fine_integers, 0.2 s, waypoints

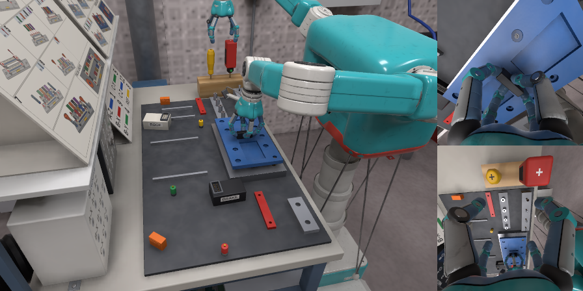R 369 -363 270, 0 0 -100, -65 76 0, 100, tips 0 -57 123, 57 0 123, 0 57 123, -57 0 123. L 376 0 81, 10 -4 -99, 0 -100 4, 8, tips 0 11 119, 27 0 123, 0 -10 120, -30 0 122. Base. Camera 625 780 636, -17 -79 -60, -98 21 1
36888,-36254,27031,10943,-29400,-20,10017,0,-5691,12323,5666,0,12289,0,5666,12288,-5667,0,12288,37580,16,8107,30938,-5,1520,751,0,1056,11921,2669,0,12271,0,-1035,11978,-2962,0,12246,0,0,0

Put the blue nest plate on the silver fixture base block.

36834,-36256,27051,10945,-29407,-15,10062,0,-5709,12320,5633,0,12366,0,5635,12365,-5634,0,12366,37606,83,7876,30931,-4,1518,0,0,-947,10474,-2027,-50,8227,0,2263,8875,1839,-50,8397,6,0,0
